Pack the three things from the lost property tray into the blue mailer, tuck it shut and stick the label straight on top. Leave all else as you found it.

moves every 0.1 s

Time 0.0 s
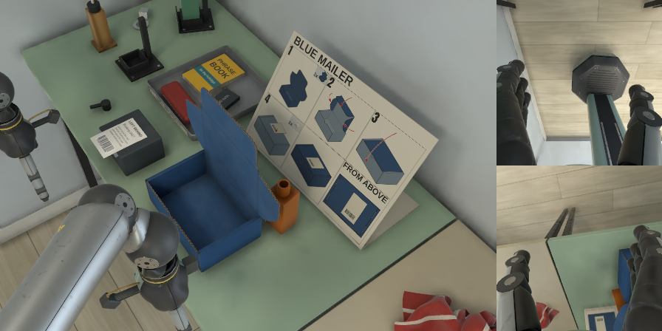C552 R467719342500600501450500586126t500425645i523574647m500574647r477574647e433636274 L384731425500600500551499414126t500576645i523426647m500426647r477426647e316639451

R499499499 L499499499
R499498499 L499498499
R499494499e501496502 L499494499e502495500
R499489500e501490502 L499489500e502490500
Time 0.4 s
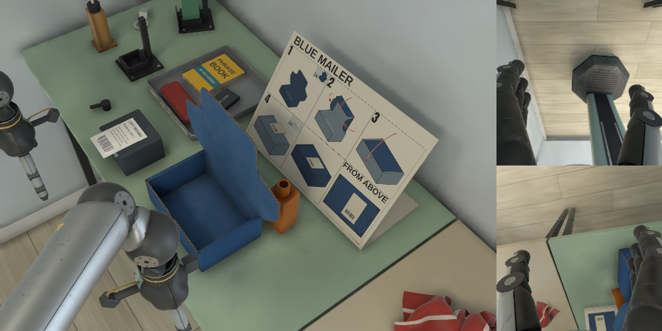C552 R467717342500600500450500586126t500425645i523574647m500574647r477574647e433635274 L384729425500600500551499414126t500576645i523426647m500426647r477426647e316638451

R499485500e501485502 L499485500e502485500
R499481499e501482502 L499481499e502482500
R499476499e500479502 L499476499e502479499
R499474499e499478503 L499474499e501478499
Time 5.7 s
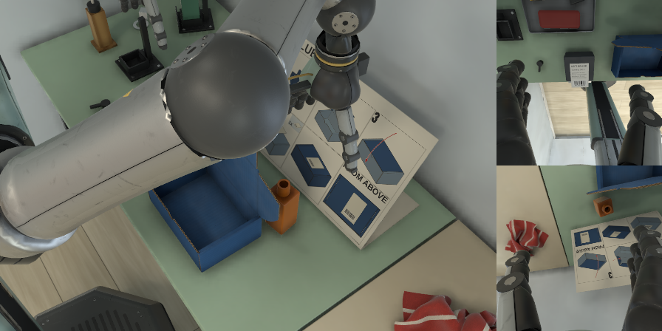C552 R530661392500600500452500588126t500425645i523574647m500574647r477574647e494578324 L449673476500600499549499413126t500576645i523426647m500426647r477426647e380581504

hold
hold
hold
hold
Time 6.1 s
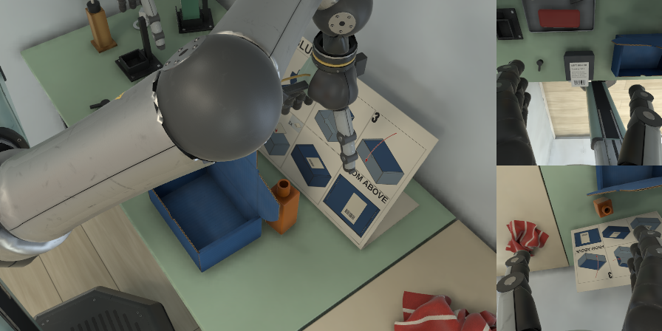C552 R529660391500600501452500588126t500425645i523574647m500574647r477574647e494578325 L448672476500600500549499413126t500576645i523426647m500426647r477426647e380581504

R500504499501505505500t500501500i500499500m500499500r500499500 L508516514500499500500t500499500i500501500m500501500r500501500
R498506497502510510500t500504500i500496500m500496500r500496500 L513531527t500495500i500505500m500505500r500505500
R498507496503512512500t500508500i500492500m500492500r500492500 L516538533500498500500t500492500i500508500m500508500r500508500
R497507496503511512500t500510500i500490500m500490500r500490500 L517537533t500490500i500510500m500510500r500510500e517527512
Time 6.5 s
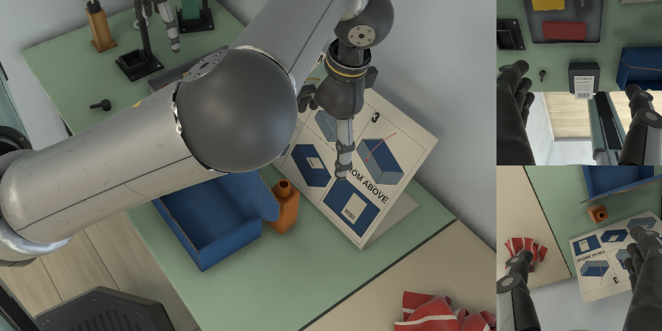C552 R529663390486599504465491593119t500430645i523567647m500567647r477567647e497581324 L454686487500600499551499414119t500570645i523433647m500433647r477433647e385587507

R497506495503512512500t500510500i500490500m500490500r500490500e506509498 L516538533501497500500t500492500i500503500m500503500r500503500e517530512
R497506496503513512500t500508499i500490499m500490499r500490499e504506500 L515538532501497499500t500493502i500503501m500503501r500503501e517533512
R497505496503512513500t500507499i500489499m500489499r500489499 L515537532501497499500t500503500i500501500m500501500r500501500e516530509
R497506496503512512500t500506500i500489500m500489500r500489500 L516536532t500501500i500504500m500504500r500504500e518530506
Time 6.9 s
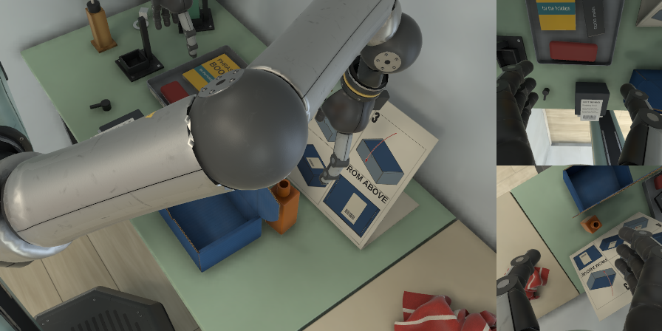C552 R528666389470594512485482597096t500440645i523554646m500554646r477554646e499585322 L461702502500600499554500416111t500565646i523437647m500437647r477437647e392600512

R498506496503512512500t500507500i500489500m500489500r500489500 L517536532501498499500t500499498e520531504
R498506496503512512500t500507500i500489500m500489500r500489500 L517537532501497499500t500496499i500503499m500503499r500503499e520533503
R498506496503512512500t500508500i500489500m500489500r500489500 L516537533501497499500i500499500m500499500r500499500e520532501
R497506496503512512500t500509500i500488500m500488500r500488500 L516537532t500487502i500506501m500506501r500506501e522531498
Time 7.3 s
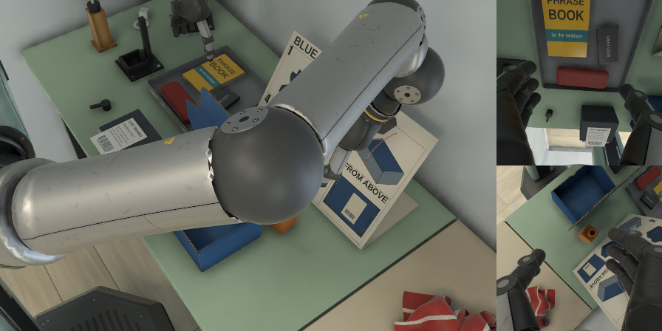C552 R527669388456587523506478597077t500447645i523542646m500542646r477542646e503592318 L468719516499600500557500418105t500562645i523439647m500439647r477439647e399614514

R497506496503512512500t500510500i500488500m500488500r500488500 L517536532501498499500t500501500i500500499m500500499r500500499e525534495
R497506496504512512500t500510500i500488500m500488500r500488500 L517536533501497499500t500498501i500502500m500502500r500502500e528533491
R497506497504511512500t500510500i500488500m500488500r500488500 L516536532t500504499i500498499m500498499r500498499e530531486
R496507496503512513500t500510500i500488500m500488500r500488500 L516533530501499499500
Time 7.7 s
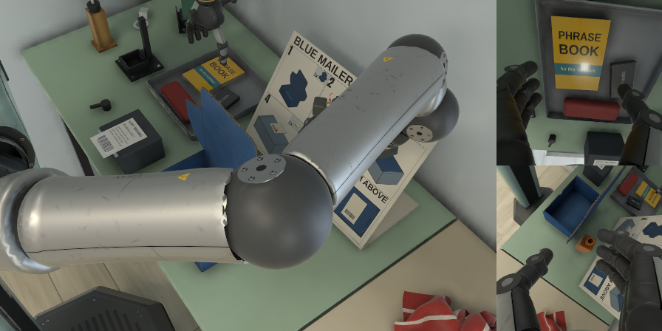C552 R526671387446576536528476593052t500457645i523528647m500528647r477528647e505600312 L476736531499600500560500420102t500561646i523441647m500441647r477441647e410627511

R496507496503512512500t500510500i500495500m500495500r500495500 L510520518
R497505496503512512500t500511500i500495500m500495500r500495500
R495506496503512512500t500512500i500496500m500496500r500496500
R495506497503512512500t500513499 L498498499
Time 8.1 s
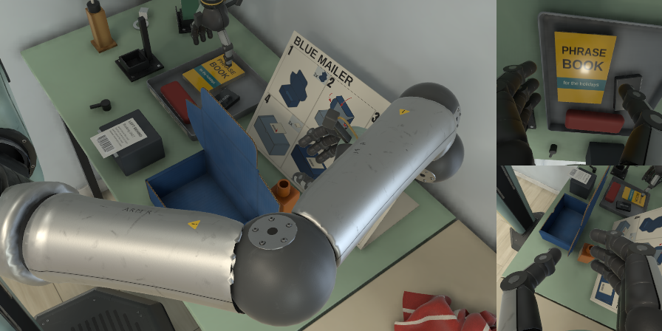C552 R525674386441564549548480585034t500469646i523521647m500521647r477521647e506611304 L477739534500600500560500420104t500562645i523440646m500440646r477440646e415632508

R496506497503512512500t500504499i500498500m500498500r500498500
R497507497503512512500t500512496i500493498m500493498r500493498
R497507497503512512500t500502500i500499500m500499500r500499500
R496506497504512512500t500504500i500501500m500501500r500501500
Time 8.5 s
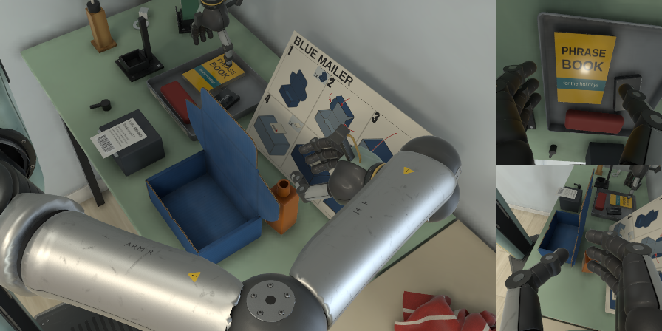C552 R525677385440551562566487574022t500477644i523517646m500517646r477517646e504622294 L478739534500600500560500420104t500562645i523440646m500440646r477440646e415632508

R495506496504513513500t500503500i500499500m500499500r500499500
R495507495503513513500t500512496i500494498m500494498r500494498
R495509496503512512500t500501501i500501501m500501501r500501501
R495509496503511511500i500503501m500503501r500503501
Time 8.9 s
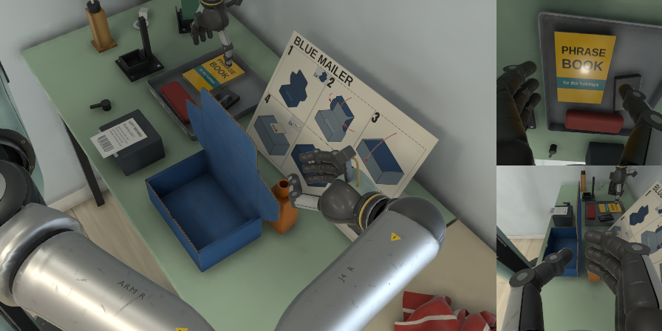C552 R523680384443539573578496562014t500483643i523515645m500515645r477515645e499633284 L478739534500600500560500420104t500562645i523440646m500440646r477440646e415632508

R497505498502507506500
R498501499
hold
hold
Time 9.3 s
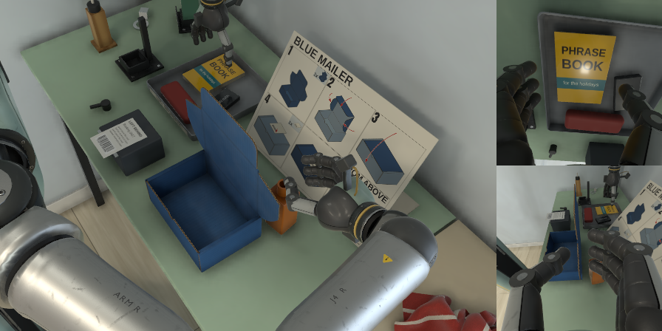C552 R523681383446534577582500557022t500479645i523519647m500519647r477519647e497636280 L478739534500600500560500420104t500562645i523440646m500440646r477440646e415632508

hold
hold
R497498500 L498498499
L497498499
L497499500
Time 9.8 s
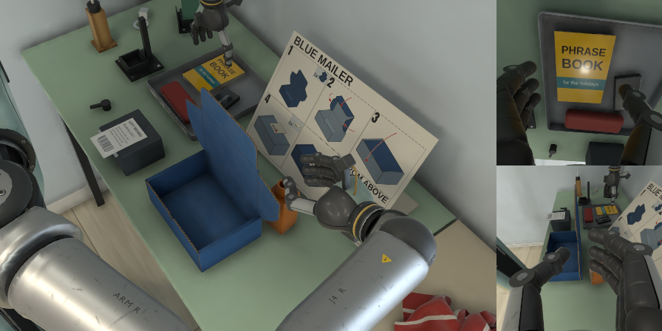C552 R522681383446534577582500558022t500479645i523519647m500519647r477519647e496636280 L477739534500600500560500420104t500562645i523440646m500440646r477440646e414631508

R498499500
hold
hold
L497509496499499500500
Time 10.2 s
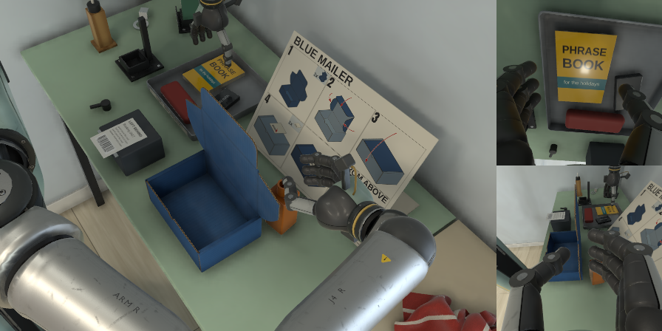C552 R522681383446534577582500558022t500479645i523519647m500519647r477519647e496636279 L477739534500600500560500420104t500562645i523440646m500440646r477440646e414631509

L495518493
L495522492
L497519494
L497518495
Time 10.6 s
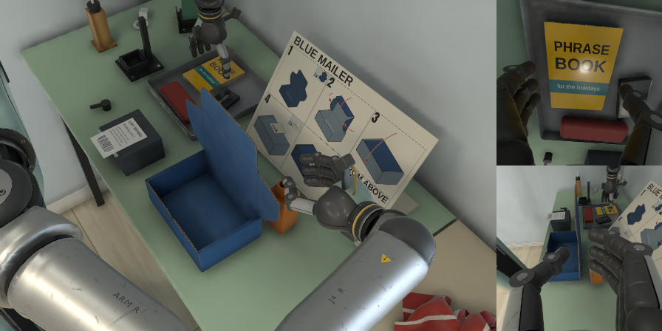C552 R522681383446534577582500558022t500479645i523519647m500519647r477519647e496636279 L476749531500600500561500421104t500562645i523440646m500440646r477440646e415636508

L498516497
L498514499
L499512500
L499513499
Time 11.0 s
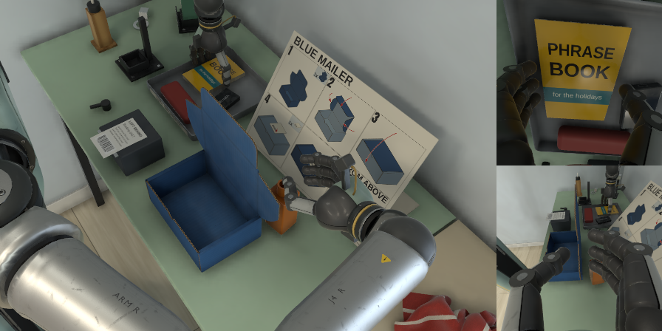C552 R522681383446534577582500558022t500479645i523519647m500519647r477519647e496636279 L476754530500600499561499421104t500562645i523440646m500440646r477440646e416641507

L499513499
L498513500
L498512499t500495500i500502500m500502500r500502500
Lt500491500i500506500m500506500r500506500
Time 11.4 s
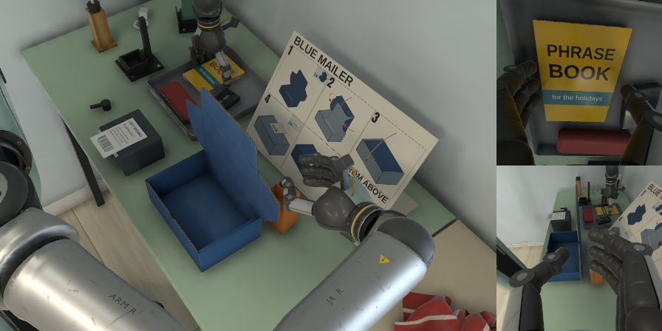C552 R522681383446534577582500558022t500479645i523519647m500519647r477519647e497636280 L476755530503600496561495421104t500563644i523441646m500441646r477441646e415642507

hold
Lt500493501i500506500m500506500r500506500
Lt500494502
Lt500494502
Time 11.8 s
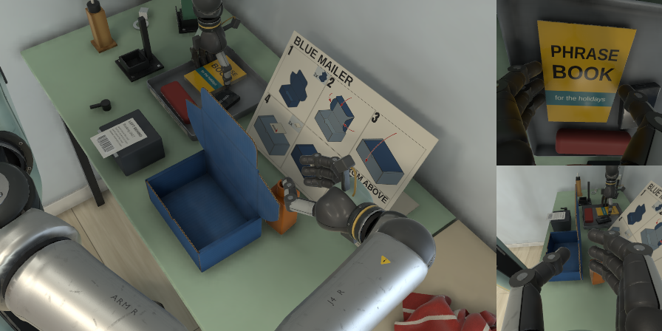C552 R522681383446534577582500558022t500479645i523519647m500519647r477519647e497636280 L476755530503600496560495420096t500561643i523447646m500447646r477447646e415642507

hold
Lt500495502i500502500m500502500r500502500
Lt500489503i500505501m500505501r500505501
Lt500483503i500507501m500507501r500507501
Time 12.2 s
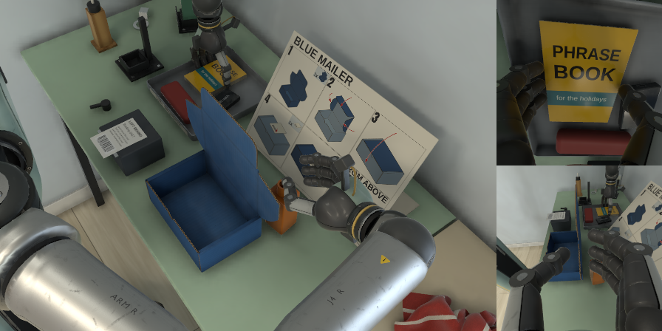C552 R522681383446534577582500558022t500479645i523519647m500519647r477519647e497636280 L476755530503600496560495420093t500560644i523450647m500450647r477450647e415642507

Lt500492501i500499500m500499500r500499500
Lt500492501i500497500m500497500r500497500
Lt500492501
L496508502
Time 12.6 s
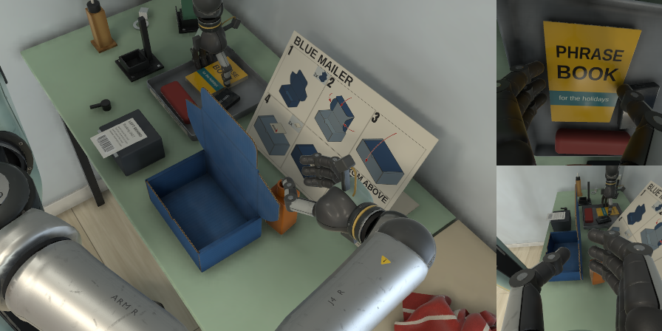C552 R522681383446534577582500558022t500479645i523519647m500519647r477519647e497636280 L476755530503600496560495420092t500559644i523448647m500448647r477448647e415642507

L496500501t500490502
L497491501t500491502i500498500m500498500r500498500
L499487501t500495502i500495500m500495500r500495500
L502487500t500506501i500492500m500492500r500492500
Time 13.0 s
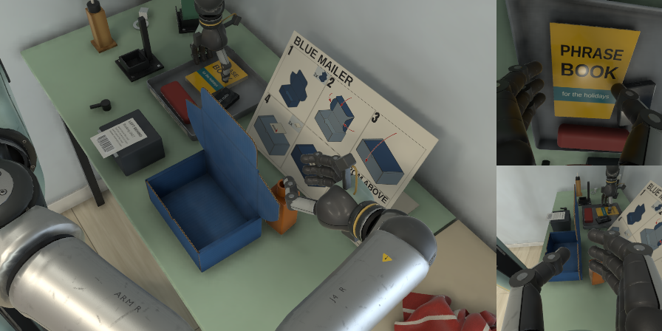C552 R523681383446534577582500558022t500479645i523519647m500519647r477519647e496636280 L476752531500600499561499421089t500552646i523445647m500445647r477445647e415640508

L504491498t500513500i500490500m500490500r500490500
L505494498t500514499i500491499m500491499r500491499
L506496500
L506497501t500506499i500497500m500497500r500497500
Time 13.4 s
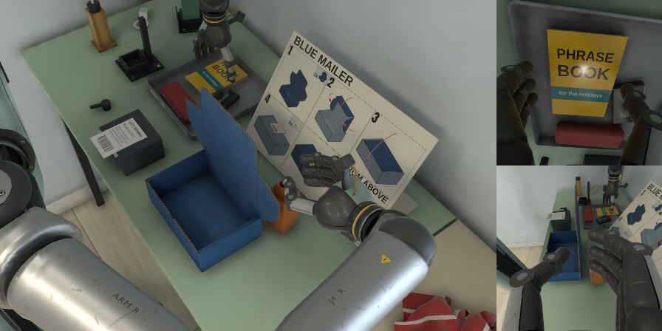C552 R522681383446534577582500558022t500479645i523519647m500519647r477519647e496636279 L479750530500600499561500421110t500564645i523436646m500436646r477436646e418639506

L505497500i500498500m500498500
L504496499500501500500
L502497499
hold
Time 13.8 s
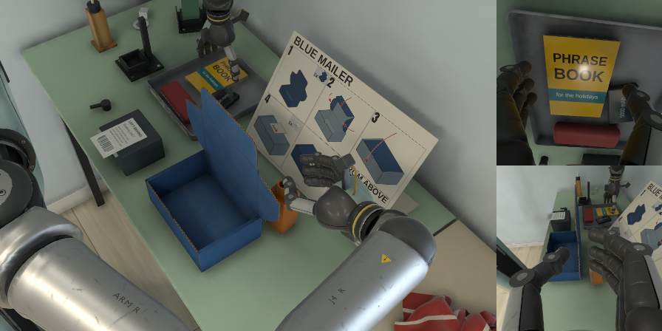C552 R522681383446534577582500558022t500479645i523519647m500519647r477519647e496636279 L481749530500600499560500420114t500567645i523435647m500435647r477435647e420639504

hold
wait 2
L499505500
L499511500
L498514500
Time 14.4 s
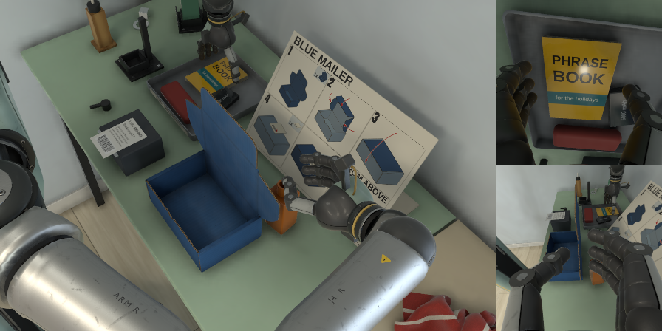C552 R522681383446534577582500558022t500479645i523519647m500519647r477519647e496636279 L481751530500600499560500420114t500567645i523435647m500435647r477435647e421641504

L498513500
L499513500
L499512500
L499507499
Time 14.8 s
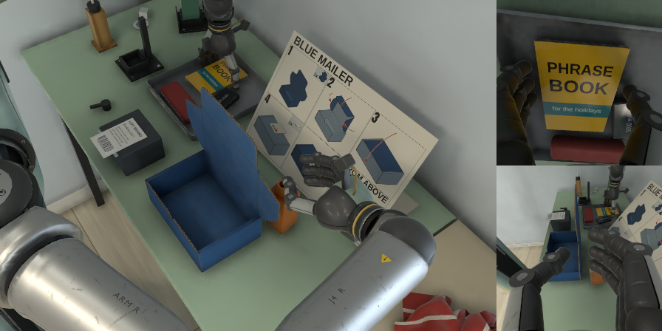C552 R522681383446534577582500558022t500479645i523519647m500519647r477519647e496636279 L481757530500600499560500420114t500567645i523435647m500435647r477435647e423645502

hold
L498499500
hold
hold
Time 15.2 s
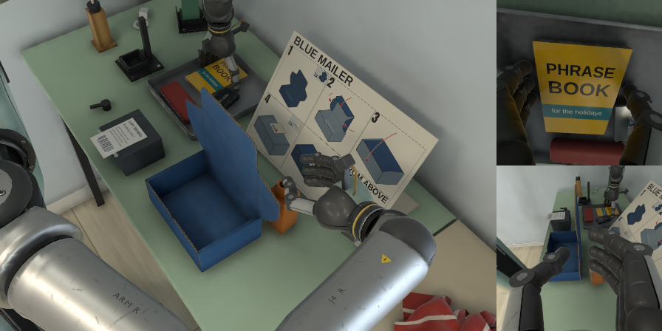C552 R522681383446534577582500558022t500479645i523519647m500519647r477519647e496636279 L481758530500600499560500420114t500567645i523435647m500435647r477435647e423645501

Lt500497500i500502500m500502500r500501500
Lt500493500i500505500m500505500r500505500
Lt500490500i500509500m500509500r500508500
Lt500489500i500510500m500510500r500510500
Lt500496501i500501500m500501500r500501500
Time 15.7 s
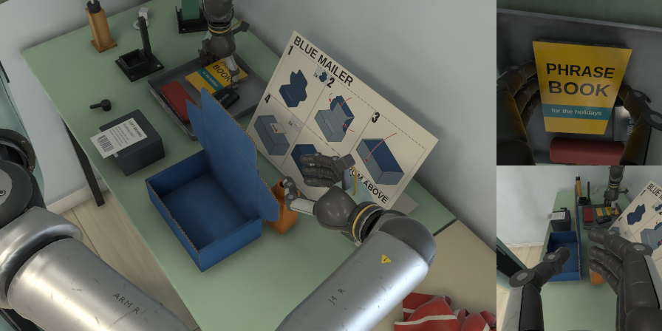C552 R522681383446534577582500558022t500479645i523519647m500519647r477519647e496636279 L481758530500600499560499420097t500559645i523443646m500443646r477443647e423645502

Lt500494502i500503501m500503501r500502501
Lt500488502i500506501m500506501r500505501
Lt500485501i500508501m500508501r500508501
Lt500484500i500510500m500509500r500509500
Lt500484500m500510500r500509500
Lt500484500i500510500
